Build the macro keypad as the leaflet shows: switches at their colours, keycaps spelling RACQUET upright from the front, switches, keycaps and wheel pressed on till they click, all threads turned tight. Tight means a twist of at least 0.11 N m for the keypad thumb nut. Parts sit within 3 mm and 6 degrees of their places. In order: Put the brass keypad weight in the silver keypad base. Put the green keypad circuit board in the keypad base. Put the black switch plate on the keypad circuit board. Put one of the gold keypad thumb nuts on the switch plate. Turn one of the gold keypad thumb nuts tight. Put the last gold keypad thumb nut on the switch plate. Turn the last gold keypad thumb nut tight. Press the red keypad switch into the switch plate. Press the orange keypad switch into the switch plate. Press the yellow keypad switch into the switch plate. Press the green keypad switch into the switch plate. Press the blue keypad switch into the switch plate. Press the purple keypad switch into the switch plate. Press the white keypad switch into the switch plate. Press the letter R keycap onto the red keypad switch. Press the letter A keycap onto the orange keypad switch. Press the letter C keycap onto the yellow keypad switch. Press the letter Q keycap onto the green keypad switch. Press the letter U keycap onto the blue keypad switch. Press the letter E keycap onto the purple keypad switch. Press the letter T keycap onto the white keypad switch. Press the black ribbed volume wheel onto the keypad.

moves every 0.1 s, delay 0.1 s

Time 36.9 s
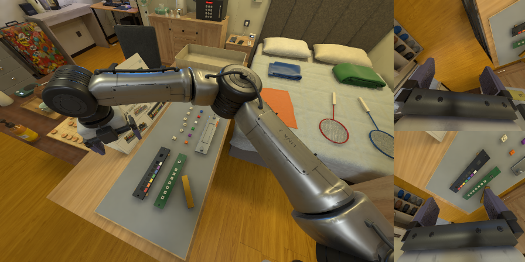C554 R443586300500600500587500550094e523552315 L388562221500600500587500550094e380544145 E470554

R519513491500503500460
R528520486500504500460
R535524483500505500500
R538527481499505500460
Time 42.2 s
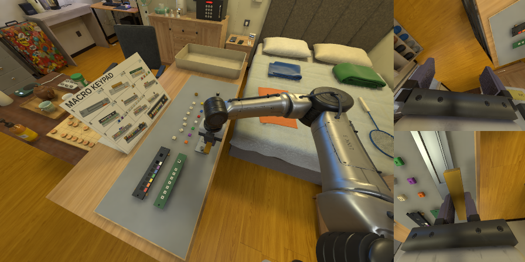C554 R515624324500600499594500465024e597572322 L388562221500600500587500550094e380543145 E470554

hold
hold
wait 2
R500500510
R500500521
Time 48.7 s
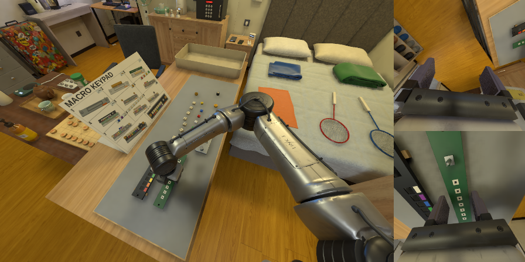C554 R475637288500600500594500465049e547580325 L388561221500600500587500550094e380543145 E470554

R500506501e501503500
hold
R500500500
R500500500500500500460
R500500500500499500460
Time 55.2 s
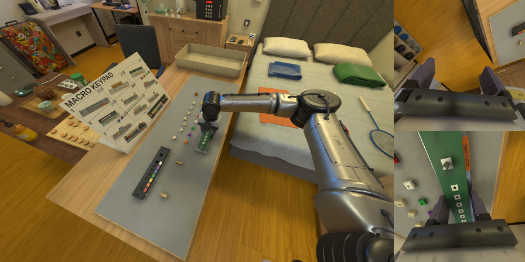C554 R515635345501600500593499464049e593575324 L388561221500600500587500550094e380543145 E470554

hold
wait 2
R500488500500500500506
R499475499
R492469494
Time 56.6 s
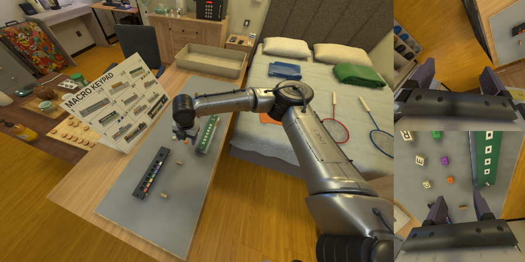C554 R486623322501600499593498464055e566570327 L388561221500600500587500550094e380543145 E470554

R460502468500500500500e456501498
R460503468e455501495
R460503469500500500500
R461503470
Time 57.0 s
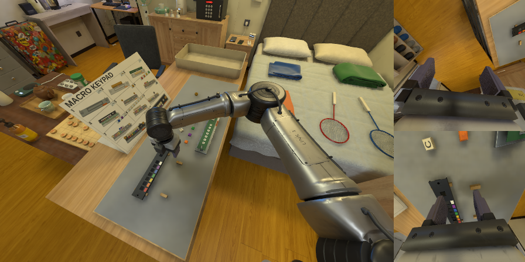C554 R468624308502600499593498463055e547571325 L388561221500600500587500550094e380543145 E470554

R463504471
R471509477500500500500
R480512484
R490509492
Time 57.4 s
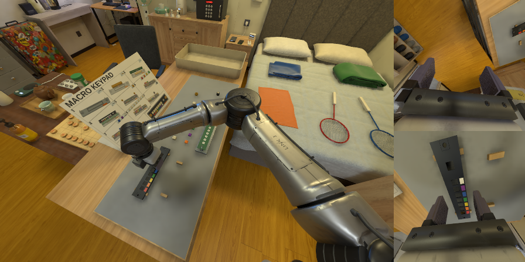C554 R455627298502600499593498463055e532574321 L388561221500600500587500550094e380543145 E470554

R497504497
hold
R500500500
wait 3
R500508499500499501500
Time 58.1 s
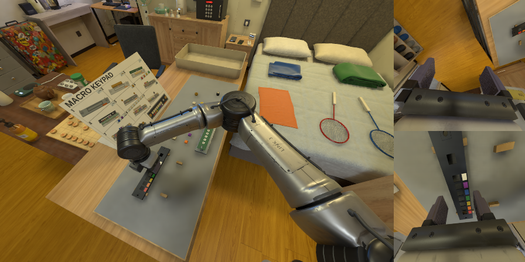C554 R454628297502600499593498463055e531574320 L388561221500600500587500550094e380543145 E470554

R500517498501499502500e501507500
R500521498501499502500e501507500
R500519499e499509499
R500511500
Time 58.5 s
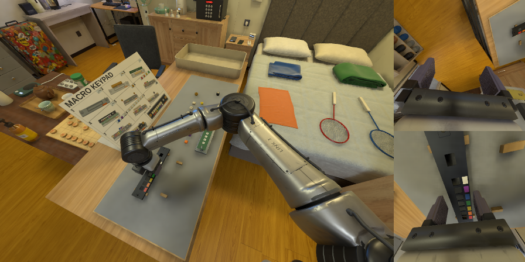C554 R454635296500600500594500465055e531578320 L388561221500600500587500550094e380543145 E470554

R500505500
hold
R500500500
R500499500500500500460
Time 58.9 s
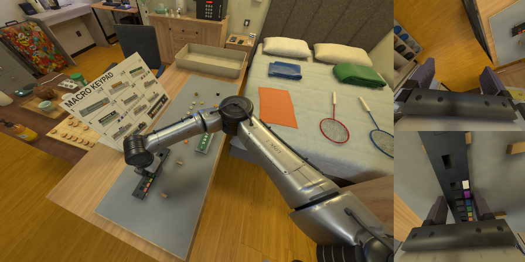C554 R454637296500600500594500465055e531579320 L388561221500600500587500550094e380543145 E470554

R500500500500500500460
R500500500500500500460
R500500500500500500460
R500500500500500500490
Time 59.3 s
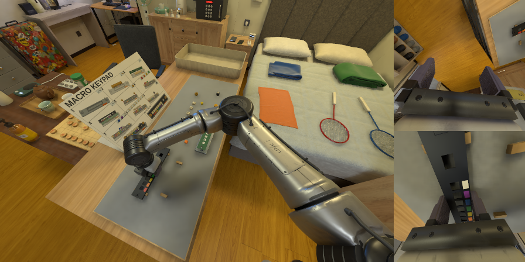C554 R454637296500600500594500465045e531579320 L388561221500600500587500550094e380543145 E470554

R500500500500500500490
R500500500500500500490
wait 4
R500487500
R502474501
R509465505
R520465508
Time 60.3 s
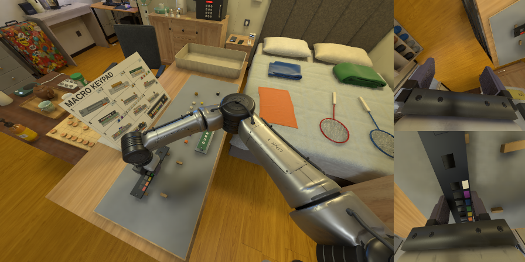C554 R455630296499600500594501465045e533574321 L388561221500600500587500550094e380543145 E470554

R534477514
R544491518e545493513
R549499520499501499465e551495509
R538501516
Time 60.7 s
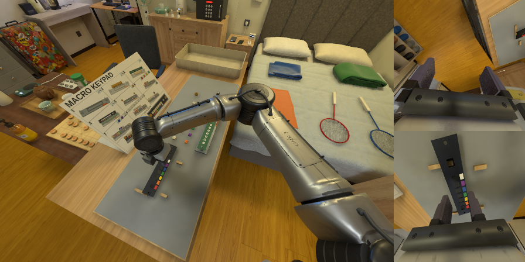C554 R470622303499600500594501465035e552570326 L388561221500600500587500550094e380543145 E470554

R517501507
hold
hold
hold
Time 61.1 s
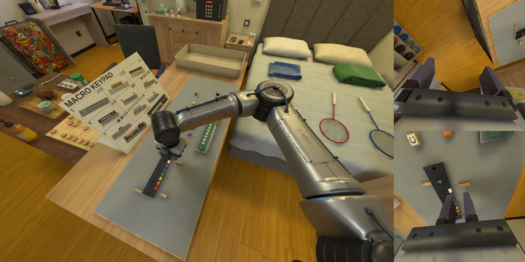C554 R477621306500600500593500464010e556570327 L388561221500600500587500550094e380543145 E470554

hold
R493502496501499503540
R484504490502499506540
R477507486503498508540
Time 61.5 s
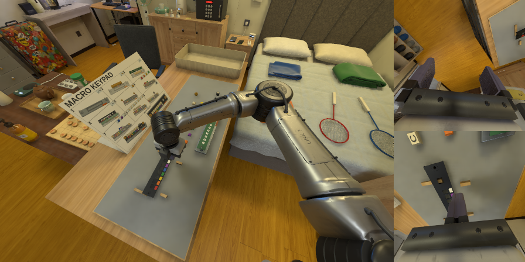C554 R475622305497600501594503465000e554570327 L388561221500600500587500550094e380543145 E470554

R474510484504498509540
R478512486503498508540
R484512490502499506539
R492508495
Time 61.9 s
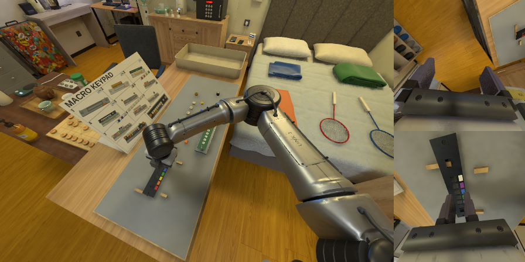C554 R466627298485599505593515468029e548575325 L388561221500600500587500550094e380543145 E470554

R497503498
hold
hold
hold
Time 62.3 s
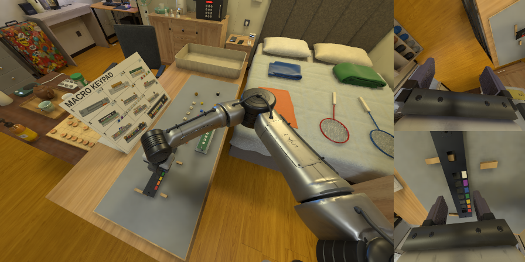C554 R464628298484599506593517468055e547575325 L388561221500600500587500550094e380543145 E470554

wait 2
R499510501500500501500
R498519501500499502500
R497522501e499510499
R497520501
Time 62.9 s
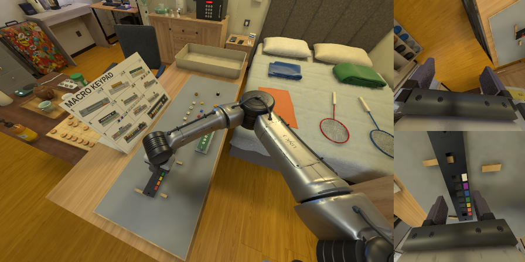C554 R463633298482598505593519468055e547579325 L388561221500600500587500550094e380543145 E470554

R498513501
R499505500
R500501500
hold
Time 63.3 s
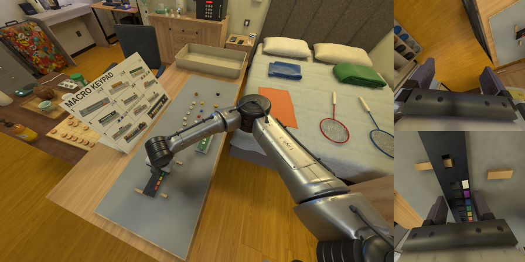C554 R463638298482598505593519468055e546581325 L388561221500600500587500550094e380543145 E470554

R500500500500500500460
R500500500500500500460
R500500500500500500460
hold
R500500500500500500460
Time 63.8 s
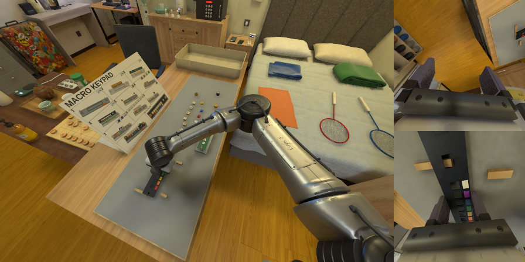C554 R463638298482598505593519468046e546581325 L388561221500600500587500550094e380543145 E470554

R500500500500500500490
R500500500500500500490
R500500500500500500490
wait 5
R500487500
R502473501
R509463505499501498500
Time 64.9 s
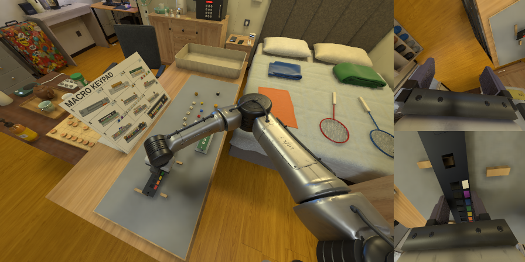C554 R463632298482598506593519468045e547578325 L388561221500600500587500550094e380543145 E470554

R520462509499501496500
R534475515499501496500e532480506
R545491520498501496500
R551499522498501495500
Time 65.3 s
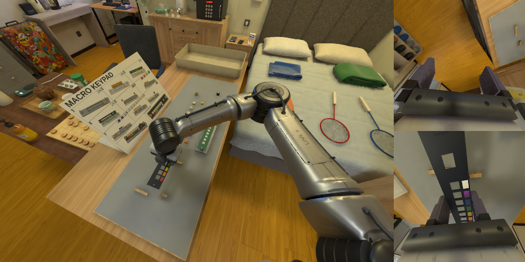C554 R477621304487599504593513467045e560570327 L388561221500600500587500550094e380543145 E470554

R552500522498501495500
R551501522498501495500
R551501522499501495500e550497494
R551501522499501495500e548497492
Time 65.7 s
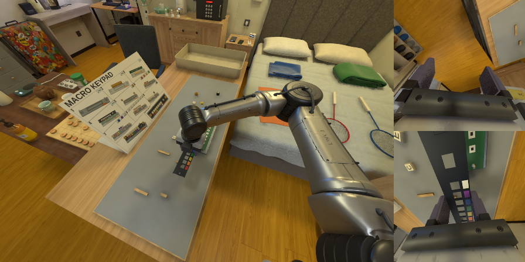C554 R499622314494600501593506465045e583570326 L388561221500600500587500550094e380543145 E470554

R548501521499501496500e544497489 Le500500500
R540501518499501497500e537497489
R530500513499500497500
R516500507
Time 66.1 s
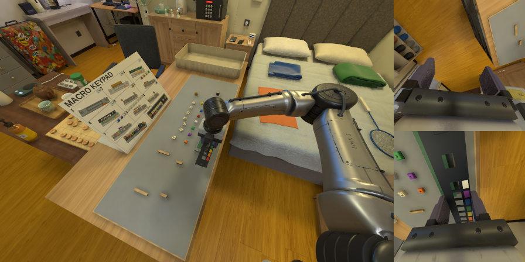C554 R517621322499600500593500464045e599569321 L388561221500600500587500550094e380543145 E470554

R505500503
hold
hold
hold
hold
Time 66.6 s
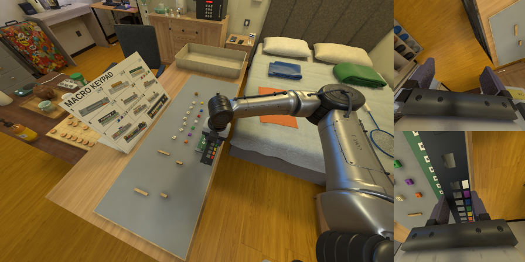C554 R519622323500600500593500464045e600569321 L388561221500600500587500550094e380543145 E470554

hold
R499500509
R497500519
R495500528
R495501535
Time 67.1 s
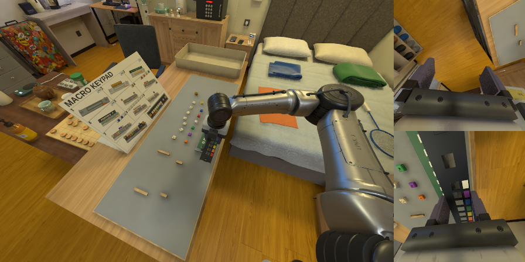C554 R518622328500600499593500464045e598569322 L388561221500600500587500550094e380543145 E470554

R495502537
R495504535
R496510524
R498514511
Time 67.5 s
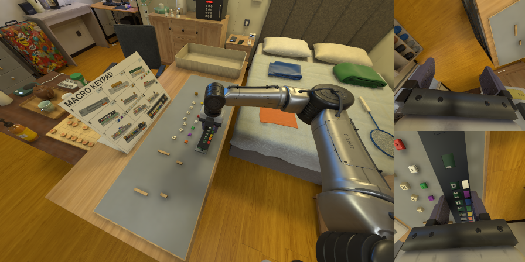C554 R516623343500600499593500464045e594571323 L388561221500600500587500550094e380543145 E470554

R499512502
R500506500
R500503500
R500504501
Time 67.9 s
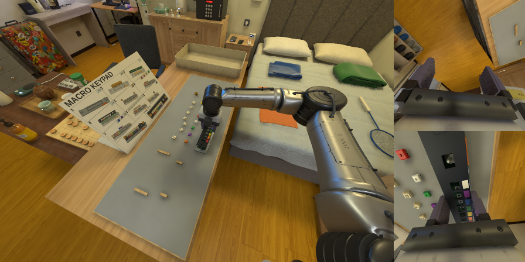C554 R515627345500600500593500464045e594572323 L388561221500600500587500550094e380543145 E470554

R500505500
R500504499
Re500498500
R501501500
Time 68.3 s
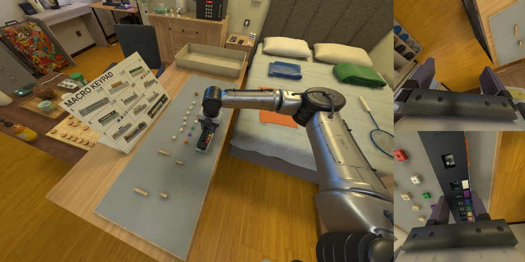C554 R515629345500600500594500465045e593573323 L388561221500600500587500550094e380543145 E470554

R500500501500501500500
hold
R500500500
R501503500
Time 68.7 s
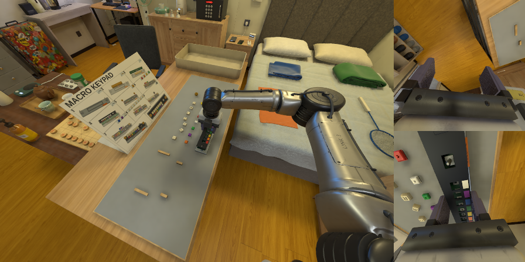C554 R515630345500600500593500464045e593573323 L388561221500600500587500550094e380543145 E470554

R501507500
R500507499
R500505499
hold
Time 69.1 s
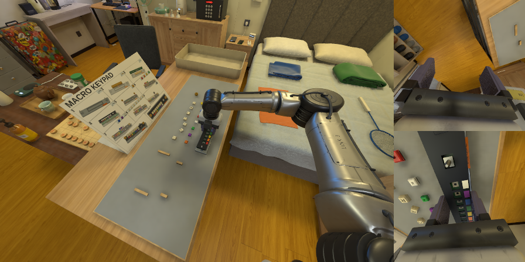C554 R515632345500600500593500464045e593574323 L388561221500600500587500550094e380543145 E470554

hold
R501501500500500500510
hold
hold
hold
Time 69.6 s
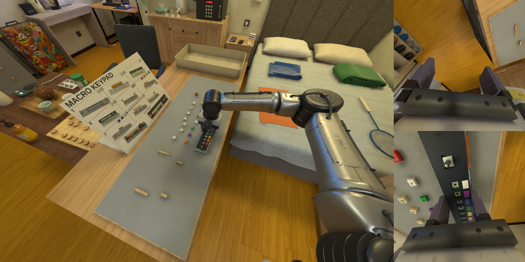C554 R515633345500600500593500464055e593574323 L388561221500600500587500550094e380543145 E470554

hold
hold
R500489500
R500479500
R500473501
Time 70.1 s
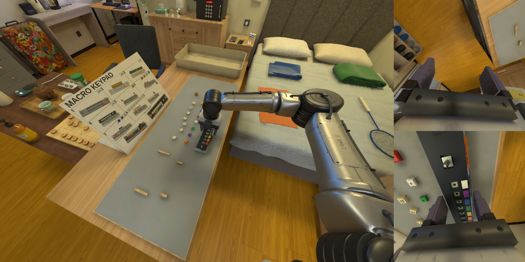C554 R515630345500600500593500464055e594573323 L388561221500600500587500550094e380543145 E470554

R500475500
R500484500
R500495500
hold
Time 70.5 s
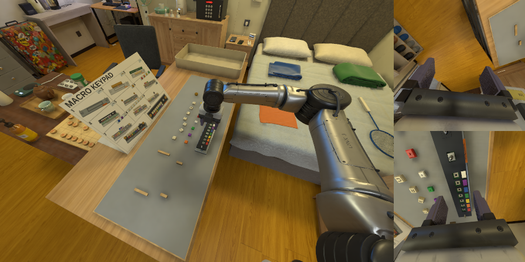C554 R515621345500600500593500464055e594570323 L388561221500600500587500550094e380543145 E470554

hold
B503497502
B510488509
B520476517
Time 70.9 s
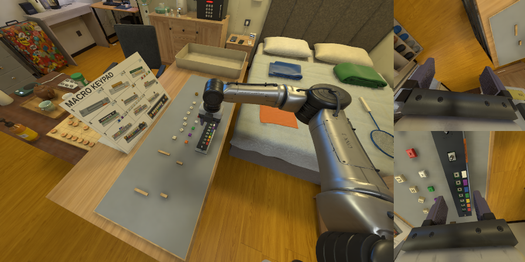C554 R515622344500600499593500464055e594570324 L388561221500600499587501550094e380543146 E470554

B528465524
B532459527
B532458528
B527462525
